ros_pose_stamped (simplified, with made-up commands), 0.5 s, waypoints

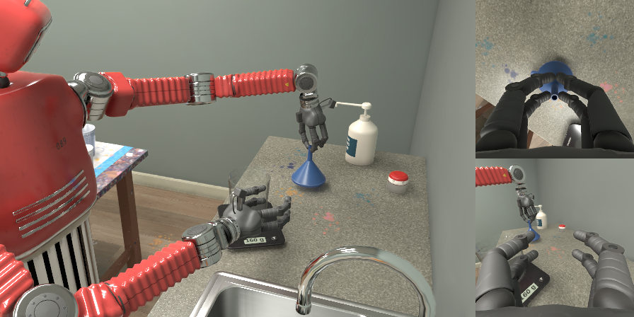R 529 268 200, 31 95 0, 95 -31 0, 60, tips 18 -38 147, 18 38 147, -18 38 147, -18 -38 147. L 507 716 152, 15 15 -98, 72 -70 0, 0, tips 19 8 145, 18 -7 144, -18 -14 146, -18 14 146. Camera 841 -622 794, -37 81 -45, 91 42 0
right_pose: {position: {x: 0.5294, y: 0.2677, z: 0.1999}, orientation: {x: -0.572, y: -0.415, z: -0.573, w: 0.415}}
right_gripper: {position: 0.0599}
right_thumb: {thumb_x: 0.0184, thumb_y: -0.0383, thumb_z: 0.1469}
right_index: {index_x: 0.0184, index_y: 0.0376, index_z: 0.1467}
right_middle: {middle_x: -0.0184, middle_y: 0.0375, middle_z: 0.1467}
right_ring: {ring_x: -0.0184, ring_y: -0.0375, ring_z: 0.1467}
left_pose: {position: {x: 0.5066, y: 0.7163, z: 0.1517}, orientation: {x: -0.916, y: -0.387, z: -0.099, w: 0.042}}
left_gripper: {position: 0.0000}
left_thumb: {thumb_x: 0.0186, thumb_y: 0.0080, thumb_z: 0.1446}
left_index: {index_x: 0.0184, index_y: -0.0073, index_z: 0.1438}
left_middle: {middle_x: -0.0184, middle_y: -0.0135, middle_z: 0.1463}
left_ring: {ring_x: -0.0184, ring_y: 0.0139, ring_z: 0.1463}

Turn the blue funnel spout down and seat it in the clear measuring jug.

right_pose: {position: {x: 0.5294, y: 0.2674, z: 0.1999}, orientation: {x: -0.571, y: -0.416, z: -0.573, w: 0.415}}
right_gripper: {position: 0.0605}
right_thumb: {thumb_x: 0.0184, thumb_y: -0.0382, thumb_z: 0.1469}
right_index: {index_x: 0.0184, index_y: 0.0380, index_z: 0.1469}
right_middle: {middle_x: -0.0184, middle_y: 0.0380, middle_z: 0.1469}
right_ring: {ring_x: -0.0184, ring_y: -0.0380, ring_z: 0.1469}
left_pose: {position: {x: 0.5233, y: 0.6040, z: 0.1849}, orientation: {x: -0.916, y: -0.387, z: -0.098, w: 0.042}}
left_thumb: {thumb_x: 0.0186, thumb_y: 0.0034, thumb_z: 0.1431}
left_index: {index_x: 0.0184, index_y: -0.0020, index_z: 0.1414}
left_middle: {middle_x: -0.0184, middle_y: -0.0007, middle_z: 0.1410}
left_ring: {ring_x: -0.0184, ring_y: 0.0011, ring_z: 0.1411}
